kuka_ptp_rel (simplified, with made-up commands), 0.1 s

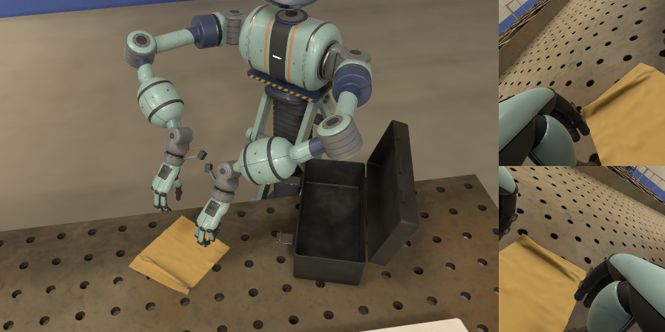R joints 100 23 -120 98 -125 57 -89, 596 -61 130, -4 1 -100, 100 2 -4, 36, tips 15 22 125, 24 73 125, 6 72 125, -10 40 66. L joints 98 28 -121 96 55 -55 89, 610 109 116, -5 0 -100, -100 -3 5, 35, tips 15 -22 124, 24 -72 125, 6 -72 125, -10 -40 66. Torso joints 465. Camera 1162 731 1212, -54 -45 -71, -61 79 -4

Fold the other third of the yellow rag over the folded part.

R: PTP_REL {A1 0.13, A2 0.09, A3 0.02, A4 0.32, A5 -0.08, A6 0.15, A7 0.17}
L: PTP_REL {A1 -1.26, A2 -1.40, A3 -0.34, A4 -3.69, A5 -0.59, A6 1.94, A7 -0.73}
L: GRIP(22.1)
L: SET_index({index_x 0.0, index_y 1.1, index_z 0.0})
L: SET_ring({ring_x 0.0, ring_y -0.2, ring_z -1.1})
